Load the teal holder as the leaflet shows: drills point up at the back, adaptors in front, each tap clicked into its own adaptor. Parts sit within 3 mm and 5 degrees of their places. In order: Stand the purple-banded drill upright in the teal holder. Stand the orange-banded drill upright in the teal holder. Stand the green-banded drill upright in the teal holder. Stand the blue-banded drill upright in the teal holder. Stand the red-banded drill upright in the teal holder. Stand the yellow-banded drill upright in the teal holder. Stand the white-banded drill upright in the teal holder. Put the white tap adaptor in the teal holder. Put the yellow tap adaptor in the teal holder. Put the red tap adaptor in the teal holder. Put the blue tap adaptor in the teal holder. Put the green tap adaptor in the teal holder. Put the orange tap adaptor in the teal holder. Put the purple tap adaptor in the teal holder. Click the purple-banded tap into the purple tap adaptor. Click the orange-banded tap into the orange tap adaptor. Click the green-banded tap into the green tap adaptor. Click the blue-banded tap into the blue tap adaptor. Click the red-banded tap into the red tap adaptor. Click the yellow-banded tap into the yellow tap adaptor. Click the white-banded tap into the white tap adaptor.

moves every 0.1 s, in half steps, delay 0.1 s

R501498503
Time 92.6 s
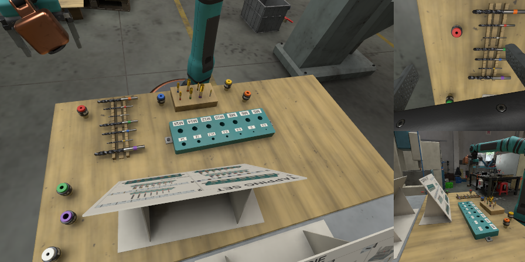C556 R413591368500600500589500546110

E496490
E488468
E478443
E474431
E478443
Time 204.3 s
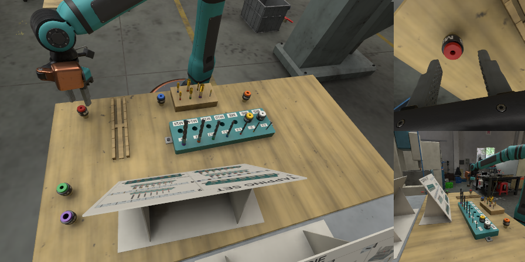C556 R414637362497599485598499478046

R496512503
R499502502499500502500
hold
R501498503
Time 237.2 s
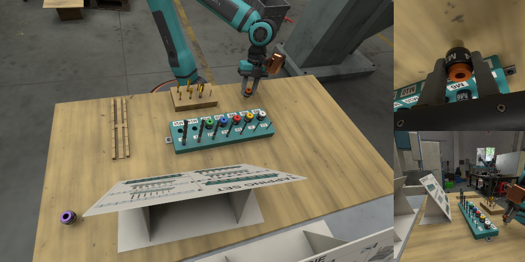C556 R567643396501594465600500504031

R426442439
R419458436
R417468432
R415474431
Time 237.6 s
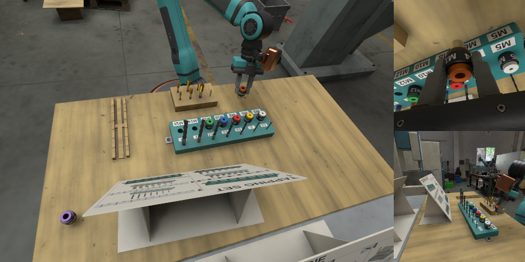C556 R558635388502594465600500504031

R416478430
R414482429
R411484427
R407486423
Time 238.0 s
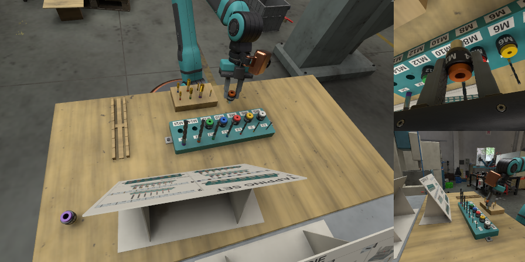C556 R544631376502594465600499504031

R401486419
R397490414
R391492410
R393506413
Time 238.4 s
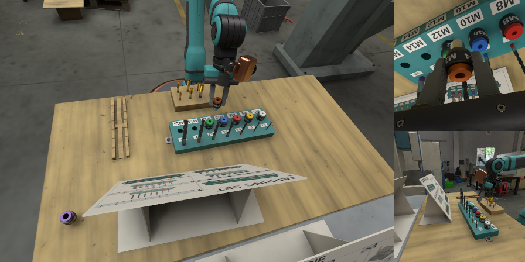C556 R530630364502594465600499504031

R406526423
R427548442
R454560463
R475556483
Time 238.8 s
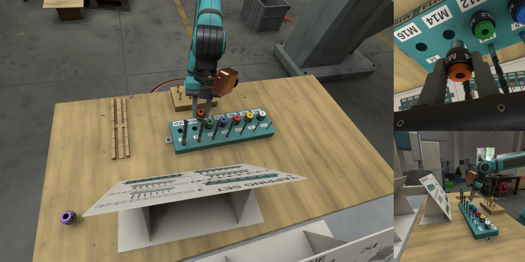C556 R516634352502594465600500504031

R489538494
hold
hold
hold
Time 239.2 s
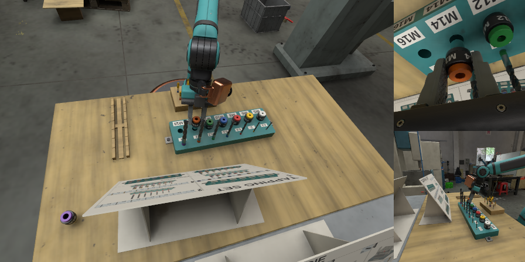C556 R514640351501593464600500504031

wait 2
R499498503
R499500503
R499502503
R499506503
R499510503
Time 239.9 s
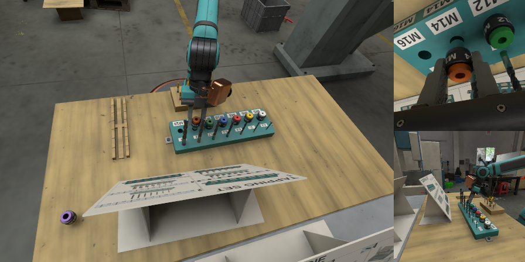C556 R514640351501593464600500504031

R501512502
R501514502
R500514500
R498514501
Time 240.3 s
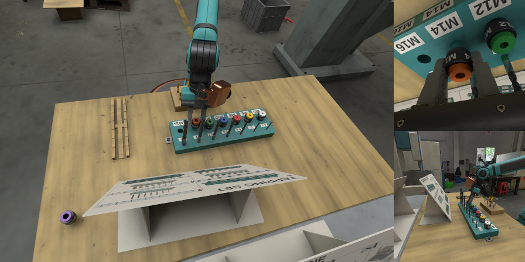C556 R514643351501593464600500504031

R499514503
R499514503
R499512503
R498512501
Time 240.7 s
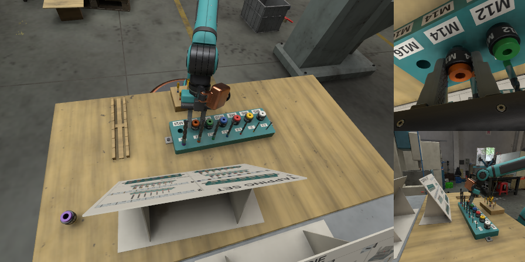C556 R514645351501593464600500504031

R498510501
hold
hold
hold
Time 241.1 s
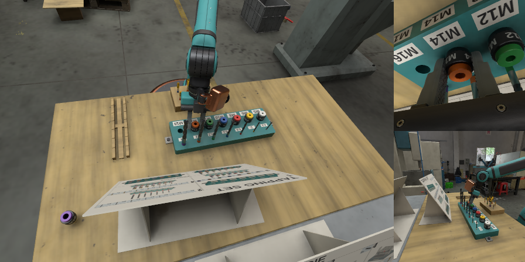C556 R514647351501593464600500504031

R501500502500500500510
R501500502500500500509
hold
hold
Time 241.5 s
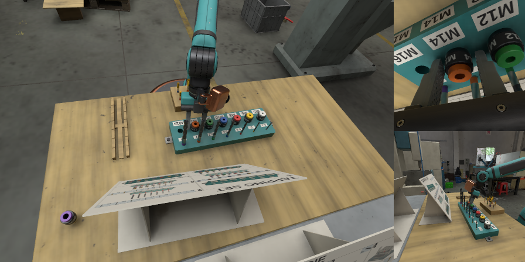C556 R514647351501593464600500504040

R498492501
R498470501
R493444499500498500500
R470422492497490499500
R441416481496482500507
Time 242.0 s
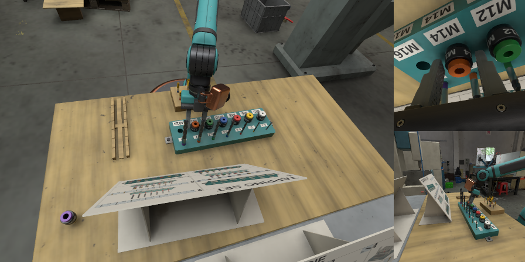C556 R514646351501593464600500504040

R410424470491474500500
R390436462491468499500
R379450450489464498500
R373458440489462497500
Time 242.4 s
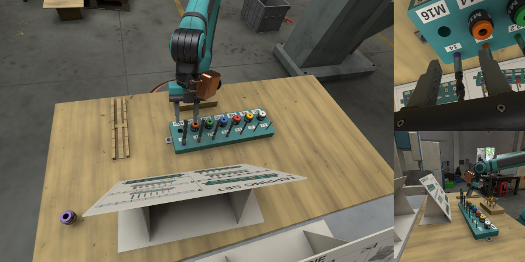C556 R505634348505592462599500514047

R374470426489464498500
R378478416490468497500
R383486406490472499500
R388492398492474498500
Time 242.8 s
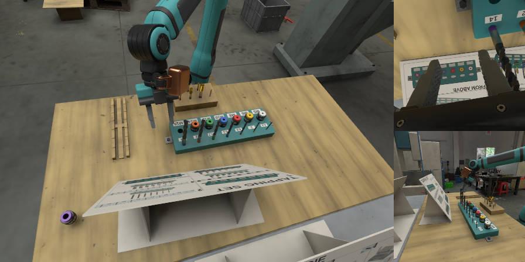C556 R487627338515590459594499533047

R393498393492476498500
R399502389494478498500
R403504387494480497500
R407506384494480497500
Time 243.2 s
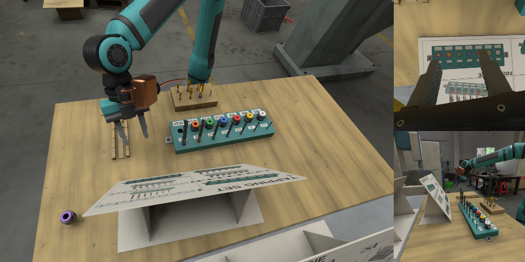C556 R468626320523588458588500547047

R409508382494482497500
R410508381494482499500
R411510382494484499500
R413512383494484498500
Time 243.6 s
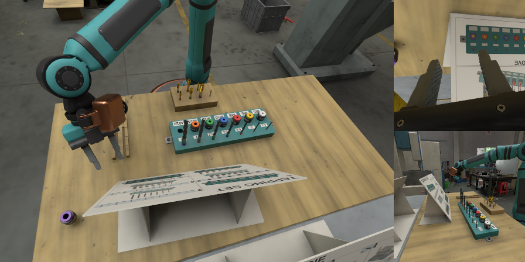C556 R454628302529587459583499556047

R415514385495484496500
R418518390495484496500
R427530400495486496500
R438542416494488498500
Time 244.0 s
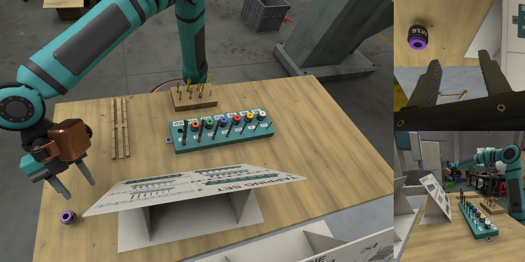C556 R440630284533585460578499563047

R460552445
R478552471
R492536490
R498520499
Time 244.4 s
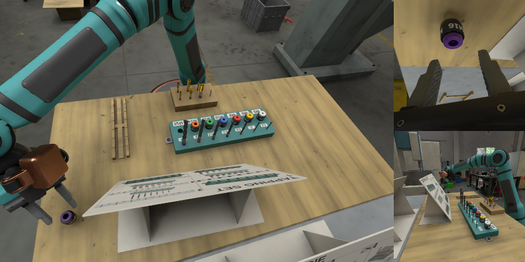C556 R432638273537584460574500567047

hold
hold
hold
hold
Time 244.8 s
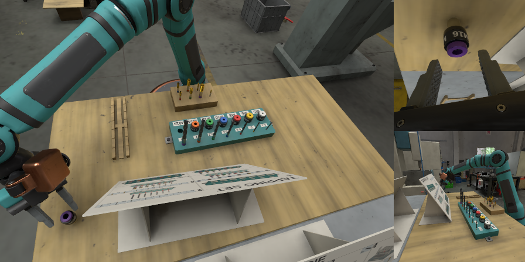C556 R432640273536584460574500567047

hold
hold
R501496503
hold
R501494503
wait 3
R502516501
R504534500
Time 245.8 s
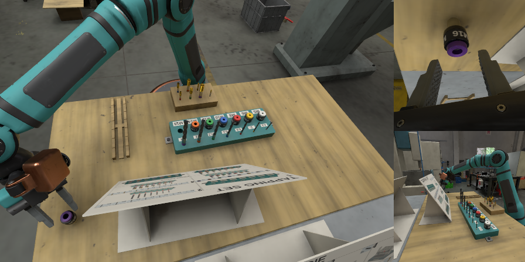C556 R432640273536584460574500567047

R505548498
R504548500
R502532501
hold
